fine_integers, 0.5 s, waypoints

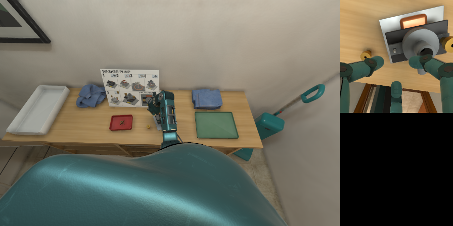R 435 274 137, 1 -1 -100, 6 -100 1, 45, tips 0 -31 153, 27 15 153, -27 15 152. Base. Camera 91 28 885, 46 21 -87, 41 -91 0
43523,27395,13725,31342,942,76,4470,0,-3058,15265,2653,1532,15270,-2661,1537,15248,0,0,0

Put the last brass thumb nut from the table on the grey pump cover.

38830,31145,9942,29655,10185,26,4481,0,-3109,15210,2705,1554,15260,-2684,1555,15261,2,0,-2
